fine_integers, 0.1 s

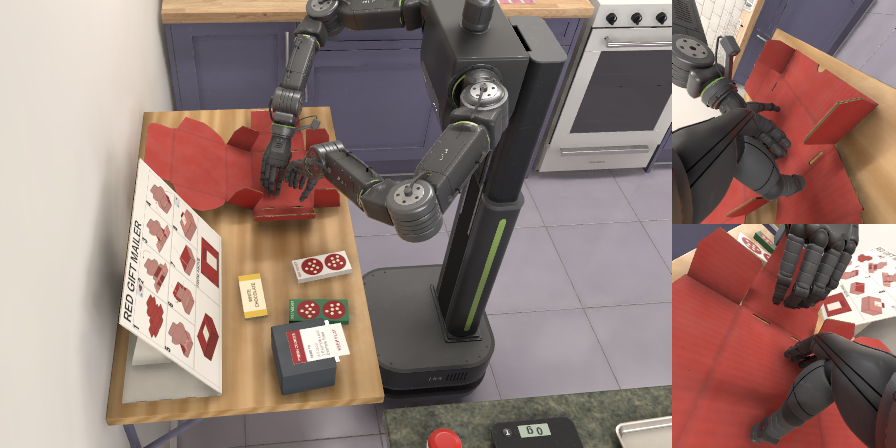R 490 15 13, 1 2 -100, 35 94 2, 81, tips 13 -10 102, 18 89 104, 3 91 105, -10 90 102, -24 88 86. L 447 116 64, 31 9 -95, -8 99 7, 35, tips 13 -14 104, 18 -62 106, 3 -61 105, -10 -61 102, -24 -62 92. Base. Camera 565 1305 1200, -12 -68 -72, -99 12 5
48954,1456,1256,5568,30805,348,8060,1346,-960,10250,1776,8905,10421,311,9120,10461,-1048,9030,10237,-2350,8775,8580,44729,11605,6394,-938,28206,1093,3535,1269,-1389,10420,1772,-6225,10559,325,-6141,10512,-1035,-6130,10221,-2372,-6249,9238,0,0,0

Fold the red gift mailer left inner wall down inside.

48765,1067,149,5574,30915,63,7181,1453,-628,10278,1781,8841,10444,412,7619,10761,-1021,8962,10175,-2408,8839,8579,39246,11642,6120,-1087,28751,903,3607,1280,-1500,10417,1764,-6401,10554,327,-6376,10508,-1097,-6423,10250,-2294,-6587,9167,-3,-19,-3
